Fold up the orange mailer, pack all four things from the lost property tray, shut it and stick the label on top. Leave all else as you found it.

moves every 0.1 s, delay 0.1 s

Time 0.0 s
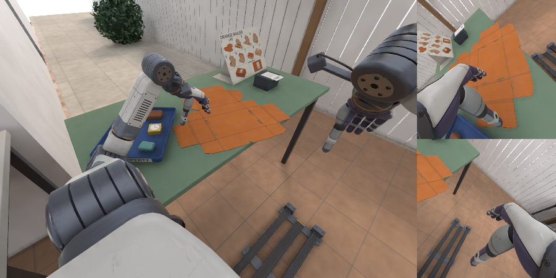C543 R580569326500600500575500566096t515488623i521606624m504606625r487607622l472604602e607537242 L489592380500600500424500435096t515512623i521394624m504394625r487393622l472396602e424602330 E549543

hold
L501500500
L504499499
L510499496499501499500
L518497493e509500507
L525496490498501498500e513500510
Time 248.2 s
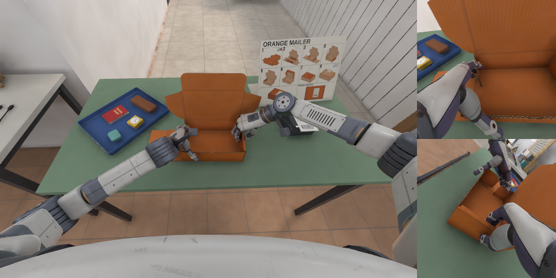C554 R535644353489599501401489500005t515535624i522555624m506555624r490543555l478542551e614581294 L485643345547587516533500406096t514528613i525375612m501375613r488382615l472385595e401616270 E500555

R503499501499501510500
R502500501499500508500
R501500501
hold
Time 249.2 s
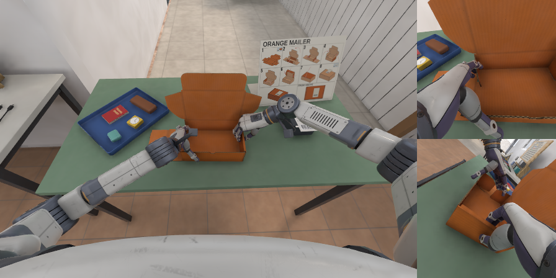C554 R535644353480598501402480500005t515535624i522555624m506555624r490544556l478542551e614583292 L485644345546587516533500406096t514528613i525375612m501374613r488382615l472385595e401616270 E500555

R500515500
R501518500
R501519500
R501519500
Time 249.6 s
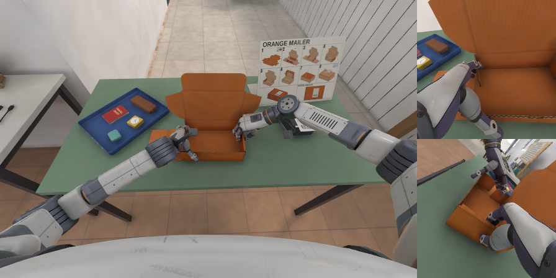C554 R535644354479598502402479500005t516535624i522555624m506555624r490544556l478542551e614584293 L485644346547587516533499406096t514528614i525375612m501374613r488382615l472385595e401616271 E500555

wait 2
R501522500
R501524500
R502527500496501500500
R502529499
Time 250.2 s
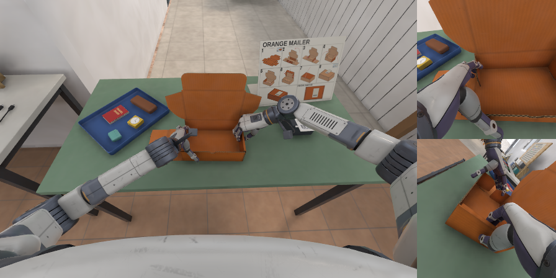C554 R535644355479598504402479500005t516534624i522554624m506554624r490544556l478542551e614584293 L485644346547587516533499406096t514528614i525375612m501373613r488382615l472385595e401616271 E500555

R503529499 Lt501501499r500494495l499495495
R503529499495501500500
Lt501500500r499500500l500501501
Lt501497502i496504502r500505504
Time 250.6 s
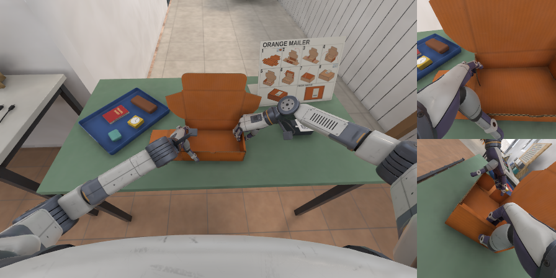C554 R536644355479598505402479500005t517534624i522554624m506554624r490544556l478542551e615584293 L485644346547587516533499406096t514530612i525375612m501373612r488377611l471383593e401616271 E500555

Lt501493504i496506503m503506503
Rt500517495i500496499m500496498
R503530499t500515495i500497499m500497498
Rt500514496 Lt500498501i497502501m503505502
Rt500513496i500498499m500498499 Ll500501501
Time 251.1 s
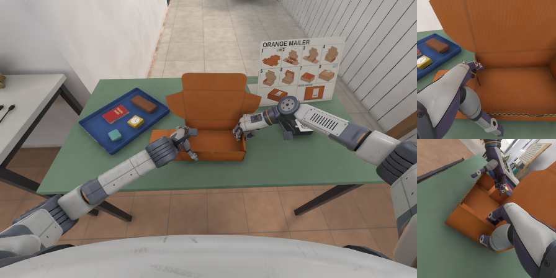C554 R536644355479598505402479500005t517534624i523554624m506555624r490544556l478542551e615585293 L485644346547587516533499406096t515524616i524379614m501374613r488382615l471386595e401616271 E500555

Lt500501500i497501501r500501501
Rt500512496 Lt500502499i497500500
Ri499499500 Lm503505503
Rt499512497m500498499 Lt500503498i497499499m503503502r500493494l500494494
Lt500503498
Li497498499l500496496
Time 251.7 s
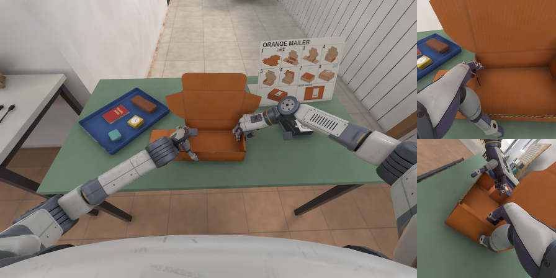C554 R535644355479598505402479500006t517534624i523555624m506555624r490544555l478542551e615585293 L485644346547587516533499406096t515527614i524378614m501373613r488378611l472383592e401616271 E500555

R503528499t500515496i500497499m500497499 Lt500502499i496498499m504504502r500498499l499497497
R503522499t500519494i500495498m500495498e496503502 Lt501503499m504505502
R503516499 Lt501503498i495499498m505506502
R502509499 Lm505507503
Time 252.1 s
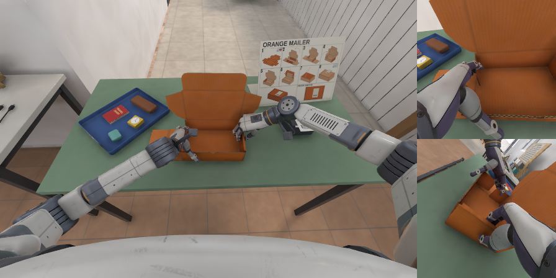C554 R536644355479598504402479500005t516534624i523554624m506555624r490544556l478542551e615583293 L485644345547587516533499406096t515531612i524378614m501373612r488376610l471381590e401616270 E500555

R502505499 L501505503499499500500i494498498m506507503
R501504499 L503506503500497500500i493497498m506508503
L505507502501495500500m507508504
Rm499495497 L504507502i492498499m507509504
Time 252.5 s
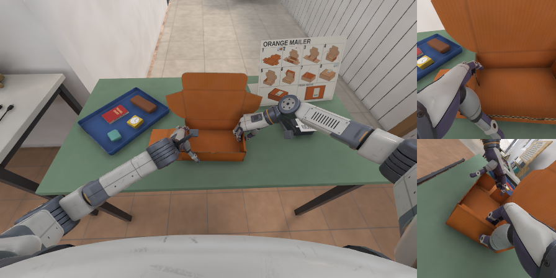C554 R536644353480598502402480501005t515535624i524555624m506555624r490544556l478542551e615583292 L485644345546587518536501407096t514532611i524378613m501373612r488376610l471381590e402616269 E500555

Lt501498501m507510504
R501505500 Lm508511505
Lt502497502i491499499
Lm509512504
Lt502496503i490500498m509512504
Lm509513505
R501503500t502516495m500496498 Lt502496503i489500498m510513505
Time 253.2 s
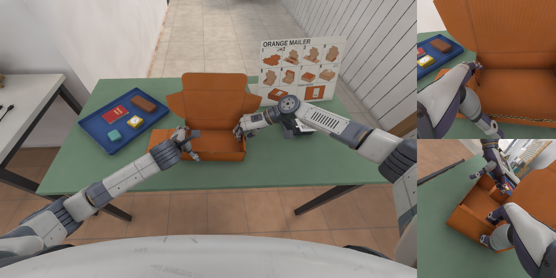C554 R536644354479598502402479501005t515535624i524555624m506555624r490544556l478542551e615583292 L485644346545587520538502407096t515532611i523378613m502374613r488376610l471381590e404617269 E500555

R501501500498501500500i499496499 Lt502495503m510514505
R501500500t502515495
Li489498497m511515505
R500500500499501501500 Li488498497
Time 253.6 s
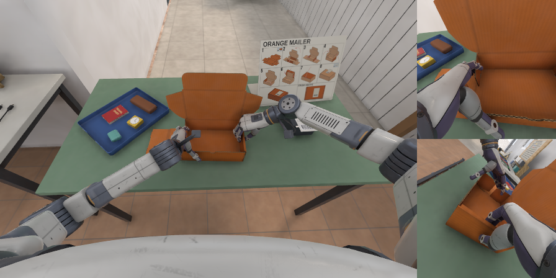C554 R536644353480598501402480502005t515534625i523555625m506555624r490543556l478542551e615583292 L485644345544587520538502408096t516529613i523378613m502374613r488376610l471381590e404617269 E500555

Rt502514495m500497498 Li488497497m512516505
Lt500498501i487497497
Ri499497498 Li487497497m512517505
L503506500499500499500
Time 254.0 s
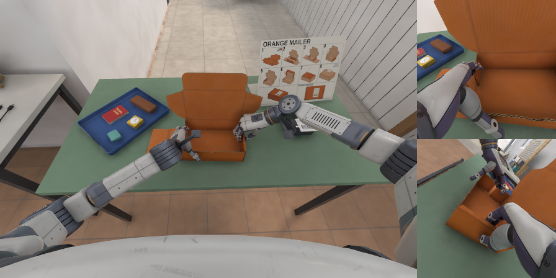C554 R536643353480598501402480502006t515534625i523555624m506555624r490543556l478542551e615583291 L485644346544587520538502408096t516530613i523378613m502374613r488376610l471381590e404617269 E500555

L504507500500499499500t500498501m513518506
Rm500497499 L506508501502499499500t500499501i486497497
L507509501502499499500t500499500i486497496m514519505
L507509501502499499500m514519505
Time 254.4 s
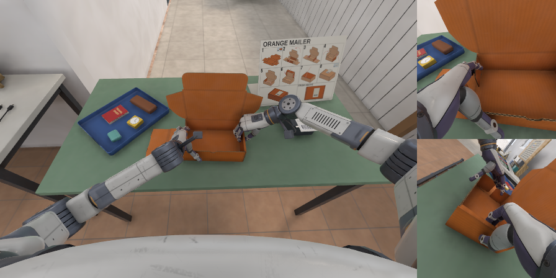C554 R536644353480598501402480502006t515534625i523555624m506555624r490543556l478542551e615583291 L486645346543587524540506408096t514531612i523377614m501375613r488376610l471381590e405619268 E500555

hold
Ri500497499 Lt502498501i485497496m515520505
hold
Lt502498502i484497496
Lm516521505
Li484497495
Rt503517494 Lt502499501m517521505
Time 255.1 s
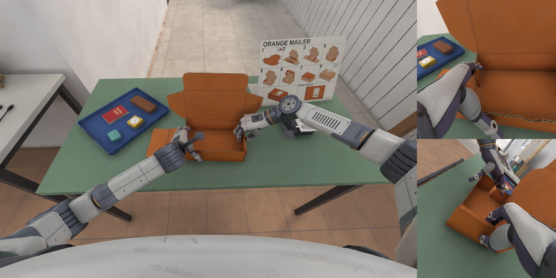C554 R536644353480598501402480503006t515534625i523555624m506555624r490543556l478542551e615583291 L486645346542587525541506409096t514531611i523378614m501375613r488376610l471381590e406619268 E500555

R501502500t503519494i499496499m499496498 Lt502499501i483496495m517522505
R502505499499501500500 Lt503499501
R502507499i499495498 Lm518522505
R502510500m500495497 Li482496495m518523505
R502513500 Li482497494
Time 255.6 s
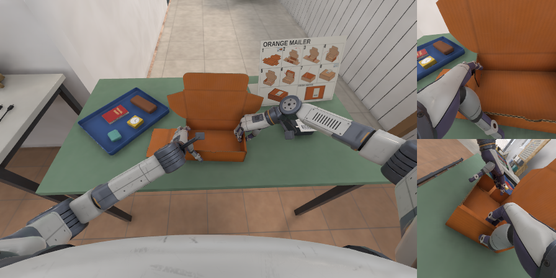C554 R537644353480598501402480503005t515534625i523554624m506555624r490544556l478542551e616583291 L487645346542587525541506409096t515530612i522377613m501375613r488376610l471381590e407619269 E500555

R502516500 Lm519524505
R502518499498501500500t501518494
R502520499 Lt501500500i481496494
R502521499 Lt500499500m518525505
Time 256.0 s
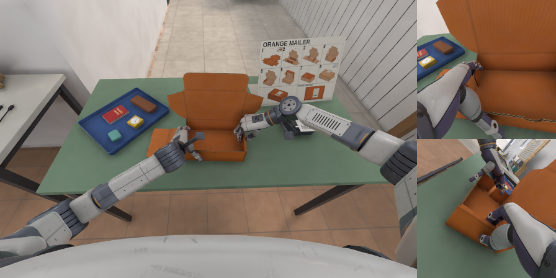C554 R537644354479598503402479503005t516534625i523554624m506554624r490544556l478542551e616583291 L487645347542587525540506409096t516530612i522378613m501375613r488376610l471381590e407619269 E500555

hold
Li481496494
Lt500498501m518526505
Li480496494
L504508500500501498500
L502508499500503498500m518527505e493497497
R502522499496500498500 L500507499500505497500
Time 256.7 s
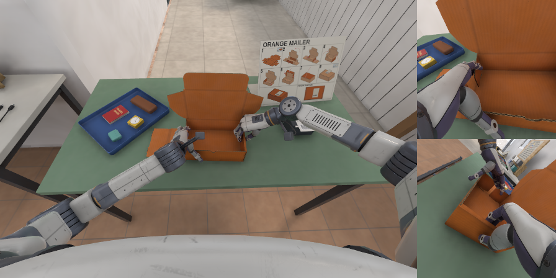C554 R537644354479598504402479503005t516534625i523554624m506554624r490544556l478542551e616583292 L487645347542587524540506408096t515532610i522377613m501375613r488376610l471381590e406619270 E500555

R503523499496500493500 L500507499500506497500m518528506
R504525499495501489500 L500507499t498498501i479497494
R505526499495501487500 L500507500499503498500m518529506
R506527499495501488500 L502507500t497499500
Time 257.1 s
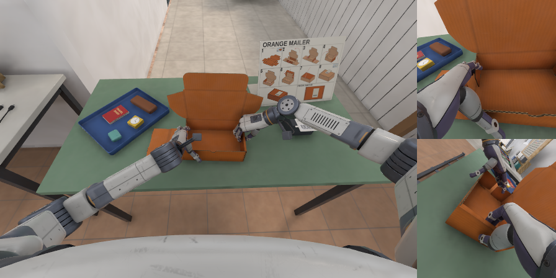C554 R537644354488599504401488503005t516535625i523555624m506555624r490543554l478542551e615581294 L486645347544587523535507407096t517532611i522376613m501374613r487376610l471381590e403617270 E500555

hold
Lt497499500m518530506
Lt497499501
Lt497499501m517531506
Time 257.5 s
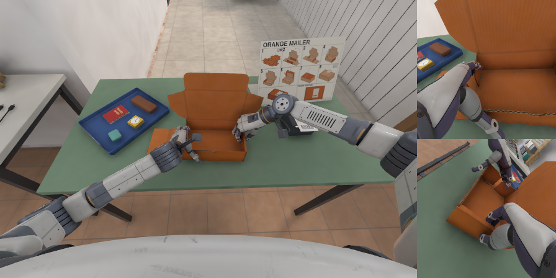C554 R537645355495600504400495504004t517536624i523555624m506555624r490543553l478542551e615580295 L486645347543587523535507407096t515533610i522376613m501375613r487376610l471381590e403617270 E500555

Li478498494
hold
Rt500515495i499496499m500495499 Lm517532506
R507527498t500512496i499497499m500497499
R507528498t499510496i499498499 Li478499494
Rt499509497m500498499 L503507500m517533506
Rt499508498i500499500
Rt499507498m500499500
Lm517533506
Rr499500504l501500501 Li478497494
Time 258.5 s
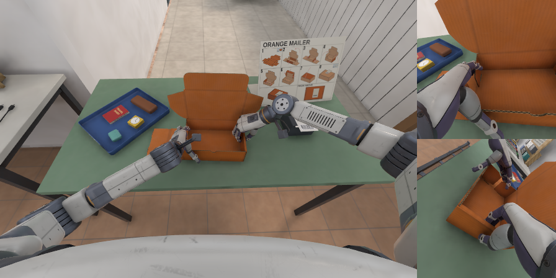C554 R537645355495600505400495504006t517535624i523556625m507556624r490543553l478542551e615580295 L485645347543587523535507407096t514532611i522378613m501375613r487376610l471381590e403617270 E500555

Rt499507498
Rt499506498r500500505 Lt499500500
Rt499510497i500497499m499497499l501499501
Rt499513496i499496499m499495498l500500501 Lt500500499m517534505
Rt500507498i499498499m500497499r500500502 Li478497493
R507528498493500500500t500501500i499500500m501500500r500500501l500501500
Rt500498500i500502500m501502500
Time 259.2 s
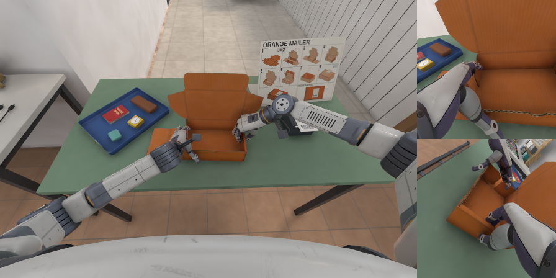C554 R537645355495600505400495504006t517535624i523556625m506556624r490543552l478541552e615580295 L485645347543587523535507406096t514534609i522378613m501375613r487376610l471381590e403617270 E500555

Rt500498500i501503500m500504500r500500501
Rm500503500
R508526497r499500501
R508526497494501500500i500501500r499500503
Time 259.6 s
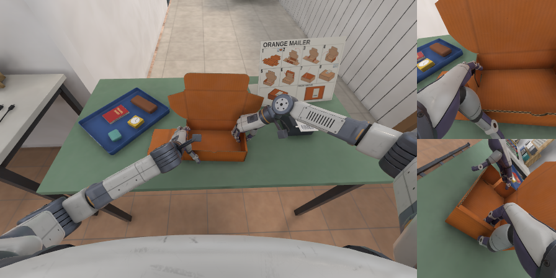C554 R537645355495600505400494503014t517530625i524559625m507559624r490542550l478542552e614580296 L486645346543587523535507407096t515535608i522378614m501376613r487376610l471381590e403617270 E500555

Li478495493
Rt500503499r500501505
Rt500504498 Li478495492
hold
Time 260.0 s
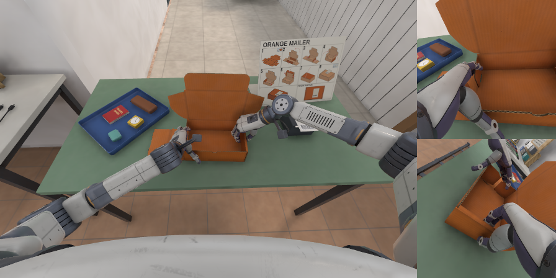C554 R537645355494600505400494503015t517530625i524559625m507559624r490542550l478542552e614580295 L486645346543587523535507407096t515535608i522377614m501376614r487376610l471381590e403617270 E500555

R508525498t500505499r499501506 Lt498498501
R507521498
R506517498t500506499e498502501
R505513498
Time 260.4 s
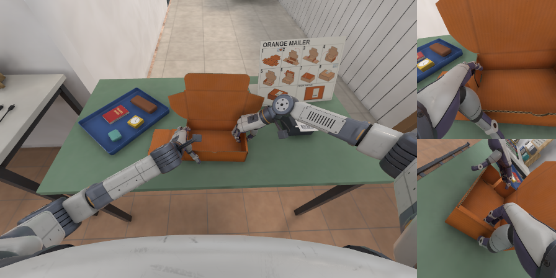C554 R537645354494600504400494504014t517531624i524559625m507559624r490542552l478542552e615580295 L486645346543587523535507407096t515535608i522378614m501376614r487376610l471381590e403617269 E500555

R504509498r500501505 Li478494491
R502506499495500501500t501505499r500501505 Lt498498501
R500502499
R499498500497500501500
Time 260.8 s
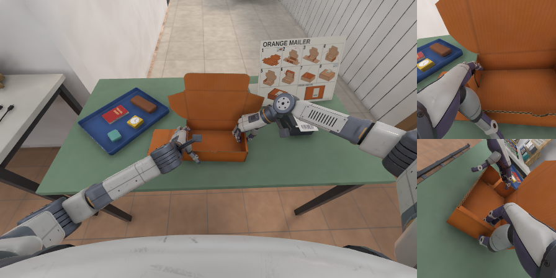C554 R537644353494600501400494504011t517533624i524559625m507559624r490544555l478542552e614579295 L485645346543587523535507407096t514535608i521379614m500376614r487376610l471381590e403617269 E500555

R498495501r500500503 Li479493490m517532505
R498495501t501502499r500500501 Lt499498502
R499498501 Li479492490
Rr500500499
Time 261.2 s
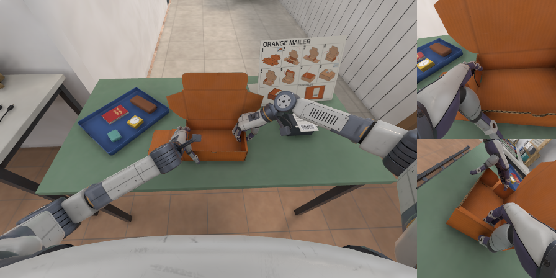C554 R537642353494600500400494504012t517532624i524559625m507559624r490544557l478542552e615578295 L485645346543587523535507407096t513534609i521379613m500376614r487376611l471381590e402617268 E500555

Rt501503500 Lt500499500i479491490
Rr500500498
hold
Rr500499498
Rt500499499i500504500m500505500r500499501l501498502 Lt501498502i480492490
R500501501t499498500i500505501m500505501r500497505l500499503
R501500501t499494500i500507501m500507501r500499504l501498505
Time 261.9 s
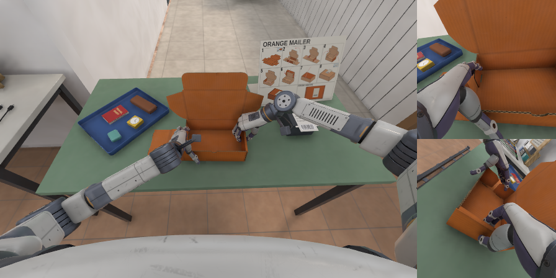C554 R537642353494600500400494504015t517532624i524562625m507562624r490542556l478541553e615578295 L485645346543587523535507407096t513534609i520378613m500376614r487376611l471381590e402617268 E500555

Rt499494500r500499506l500500503 Lt501499501
R502500502500499501500t499493500i500506500m500506500l500500503 Li480491490m517532506
R502500502r500499505l500500502
R502497502t499495500i500506500m500506500
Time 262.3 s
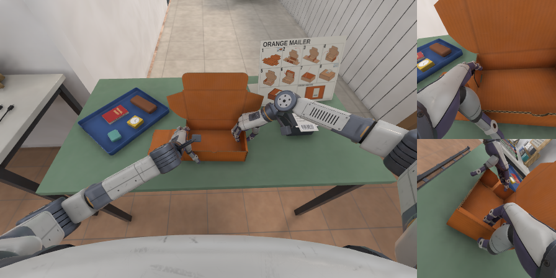C554 R537642353493600500400493503028t516525624i524568625m507568625r490541563l478540557e615578294 L485645346543587523535507407096t514533610i521377613m500376614r487376611l471381590e402617268 E500555

R501489502i500504500l501500501
R500481502t500495500i500505500m499505500l501500501 Li481493490
R500477502
R500481501m500502500l500499501
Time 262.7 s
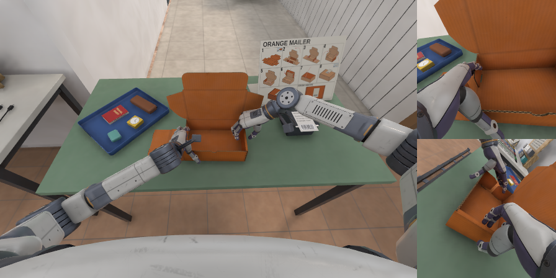C554 R537637353493600500400493503041t515519624i524575625m506575625r490540566l479540559e616576294 L485645346543587523535507407096t515533610i520377613m500376614r487376611l471381590e402617268 E500555

R500489501
hold
hold
hold
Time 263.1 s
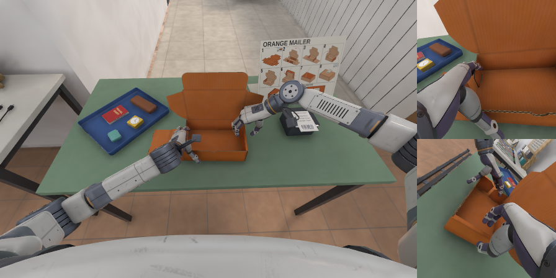C554 R537632353493600500400493503043t515518624i524576625m507576625r490540566l478539560e617574294 L485645346543587523535507407096t515533610i520377613m500376614r487376611l471381590e402617268 E500555

hold
Li482492489
R500502502
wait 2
Li482490490
Li482489490
hold
L501506501499501500500i482490489
L500503501499501507500m517533505
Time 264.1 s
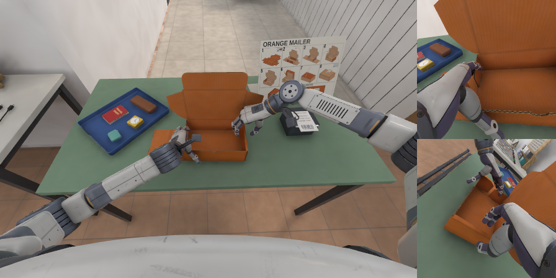C554 R537633353493600500400493503043t515518624i524576625m507576625r490540566l478539560e617575294 L485645346543588523535507407096t515533610i520377613m501376614r487376611l471381590e403617269 E500555

L499498501499501513500
L499490500499501514500
L498482499500501512500i485489489m516531504
R500500500 L498474497501501509500e503492517
